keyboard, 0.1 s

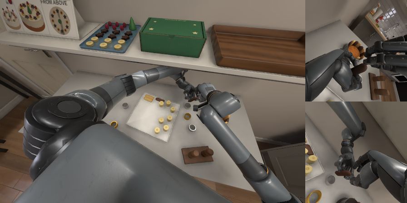R 264 458 346, 18 94 28, -5 -27 96, 27, tips 17 25 124, 25 68 125, 6 69 125, -13 40 67. L 246 518 354, 3 28 -96, -89 -43 -15, 12, tips 17 -26 107, 26 -65 109, 6 -43 70, -13 -41 62. Base. Head 30 56. Camera 660, 0 83 56, 100 0 0

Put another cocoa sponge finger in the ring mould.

L> d1 x1
